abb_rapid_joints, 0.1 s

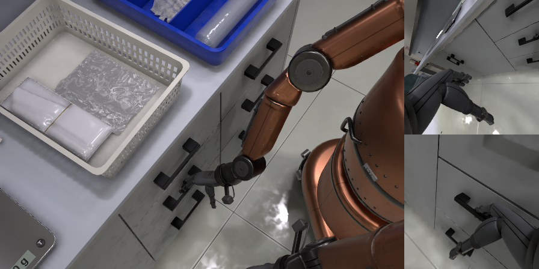R joints 15 117 23 44 20 -36 -21, 591 -34 127, 26 35 -90, 81 -58 1, 81, tips 13 -10 103, 18 95 102, 3 90 105, -11 90 102. L joints 10 53 -11 113 -3 -26 -17, 501 243 368, 0 0 -100, -100 0 0, 81, tips 13 10 103, 18 -89 104, 3 -89 105, -11 -90 102. Torso joints 41. Camera 594 351 1278, -3 -46 -89, -99 15 -4
T_ROB_R: MoveAbsJ [14.8,117.0,23.0,43.8,20.2,-35.8,-21.3], vmax, fine, tool0;
T_ROB_R: g_MoveTo 80.6;
T_ROB_R: Set_thumb [12.5,-10.4,103.3];
T_ROB_R: Set_index [17.9,95.3,101.6];
T_ROB_R: Set_middle [3.3,89.6,105.3];
T_ROB_R: Set_ring [-10.6,89.9,102.2];
T_ROB_L: MoveAbsJ [10.5,52.9,-10.6,113.1,-3.0,-26.5,-17.3], vmax, fine, tool0;
T_ROB_L: g_MoveTo 80.6;
T_ROB_L: Set_thumb [12.6,10.3,103.3];
T_ROB_L: Set_index [17.8,-89.0,104.3];
T_ROB_L: Set_middle [3.4,-89.5,105.3];
T_ROB_L: Set_ring [-10.6,-90.1,102.1];
Set_torso [40.8];

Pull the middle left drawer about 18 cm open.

T_ROB_R: MoveAbsJ [14.4,116.2,23.2,49.5,19.7,-39.4,-20.0], vmax, fine, tool0;
T_ROB_R: Set_index [17.9,87.4,104.5];
T_ROB_L: MoveAbsJ [10.7,52.8,-10.5,113.2,-3.2,-26.6,-17.3], vmax, fine, tool0;
